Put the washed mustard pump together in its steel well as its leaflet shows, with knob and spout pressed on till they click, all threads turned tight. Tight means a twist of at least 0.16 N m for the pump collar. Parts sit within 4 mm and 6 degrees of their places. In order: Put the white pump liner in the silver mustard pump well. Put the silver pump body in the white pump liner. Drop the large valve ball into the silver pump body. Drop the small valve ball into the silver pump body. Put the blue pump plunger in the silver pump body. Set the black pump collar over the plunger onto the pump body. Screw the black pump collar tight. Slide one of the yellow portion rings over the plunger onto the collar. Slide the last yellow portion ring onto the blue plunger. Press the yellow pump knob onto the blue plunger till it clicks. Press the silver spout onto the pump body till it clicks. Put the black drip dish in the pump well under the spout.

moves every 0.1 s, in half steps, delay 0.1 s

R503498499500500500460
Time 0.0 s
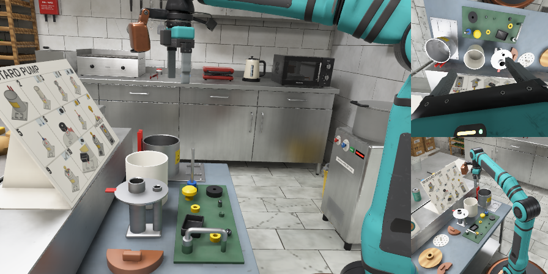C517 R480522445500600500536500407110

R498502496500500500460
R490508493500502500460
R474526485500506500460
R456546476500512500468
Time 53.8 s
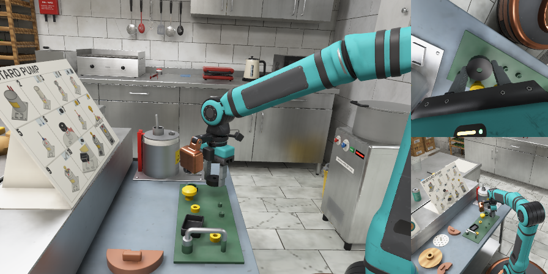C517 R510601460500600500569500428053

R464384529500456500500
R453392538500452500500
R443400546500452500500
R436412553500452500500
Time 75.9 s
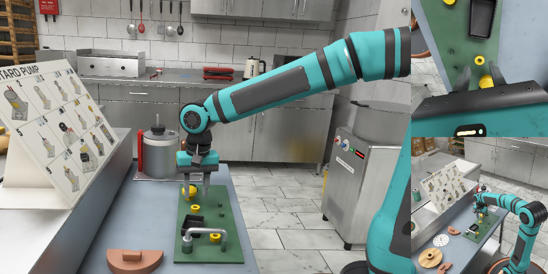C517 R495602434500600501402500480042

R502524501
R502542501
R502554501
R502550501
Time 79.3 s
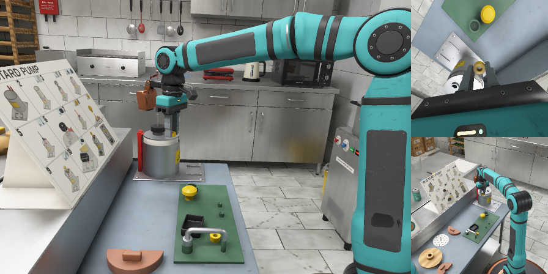C517 R473569475500600500455500411025

R460434582500452500500
R461432580500452500500
R462434575500456500500
R463438574502458501500
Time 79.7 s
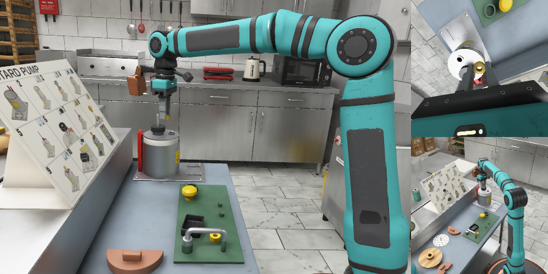C517 R466558489500600500480500402025

R469448564502468501500
R478458548502478501500
R487472530
R494484516
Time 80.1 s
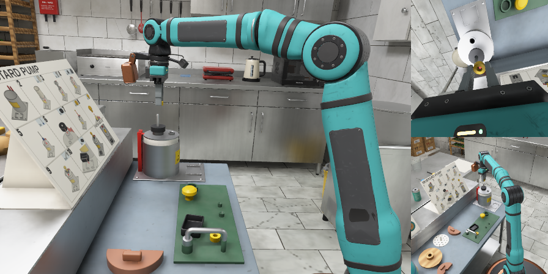C517 R460549500500600500500500400025

hold
hold
hold
R501508498
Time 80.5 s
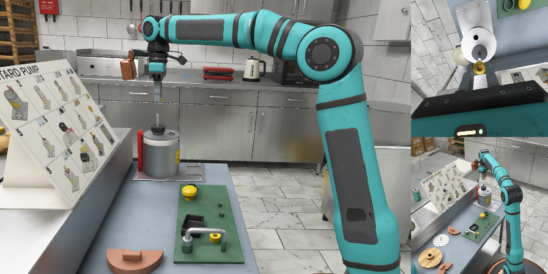C517 R459548502500600500502500400025

R501524498
R501544498
R501558498
R501552498
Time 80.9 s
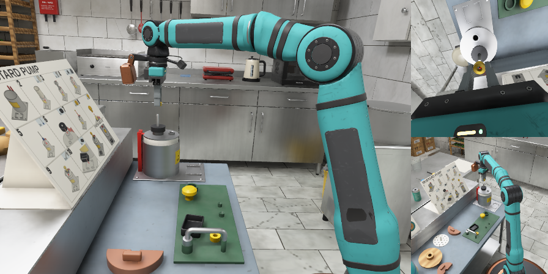C517 R459553502500600500502500400025

R503544499
R503536499500500500500
R503538499
R504544498
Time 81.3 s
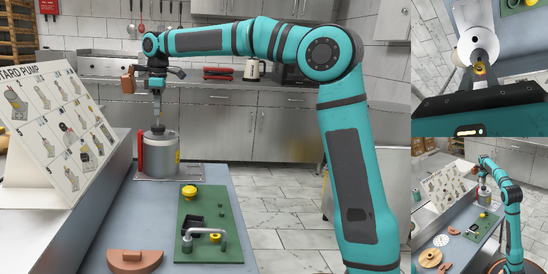C517 R459560502500600500502500400025

R504548498
R504540498
R504530498
R503516499
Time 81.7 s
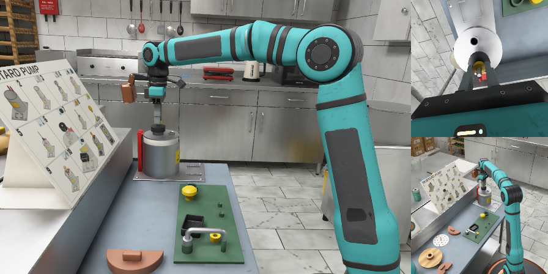C517 R459568502500600500502500400025

hold
hold
hold
hold
R503496499500500500513
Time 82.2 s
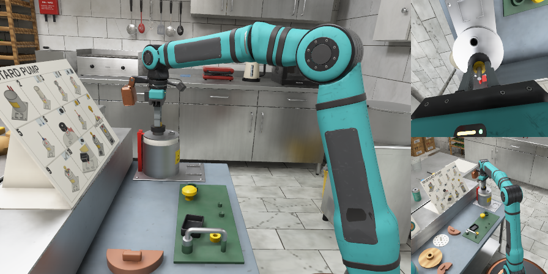C517 R459570502500600500502500400025

hold
hold
hold
R504490498
R504478498
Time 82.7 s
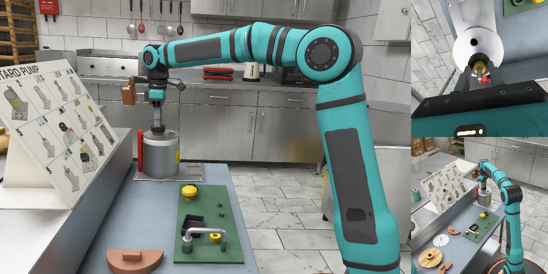C517 R459570502500600500502500400038

R504454493500502500500
R508426488500506500500
R518418466500514500504
R534434431500522500500
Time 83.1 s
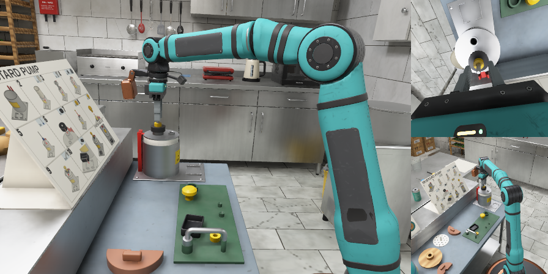C517 R460562501500600500500500400038

R548466402500530500500
R556496384500532500500
R561518377500534500500
R562530375500534500500
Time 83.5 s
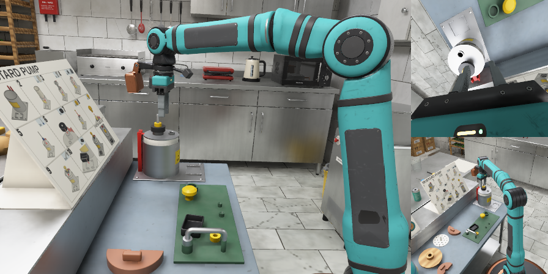C517 R467557486500600500484500401042

R563534374500534500500
R563534374499534502500
R563534374499534502500
R563534374499534502500
